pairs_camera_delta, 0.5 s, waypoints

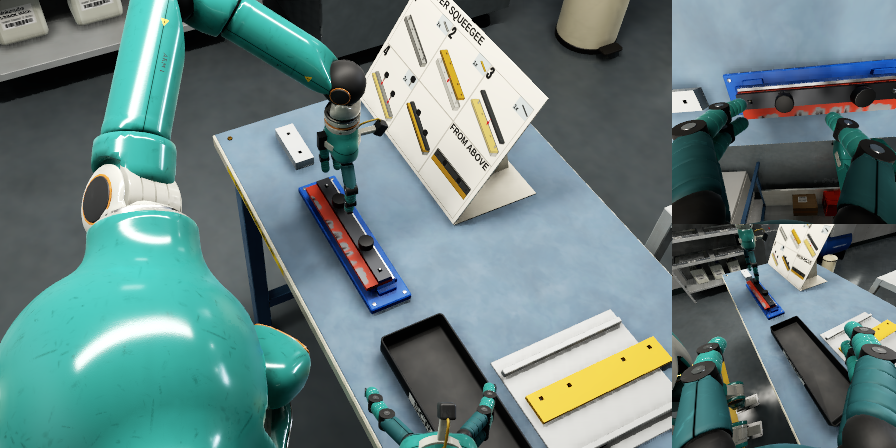R 121 221 954, 4 -40 91, 100 2 -3, 126, tips 0 -75 146, 12 74 147, -12 74 147. L 6 -74 1366, -2 63 78, 30 74 -60, 88, tips 0 56 146, 12 -49 147, -12 -49 147. Base. Camera 1120, 1 -63 -77

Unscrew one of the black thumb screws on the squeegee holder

R: position x=+0 y=+0 z=+0 | L: position x=+0 y=+15 z=+18 rotation rx=-1.0 ry=+36.5 rz=+44.9 grip=-30 thumb thumb_x=+0 thumb_y=-16 thumb_z=+0 index index_x=+0 index_y=+14 index_z=+0 middle middle_x=+0 middle_y=+14 middle_z=+0
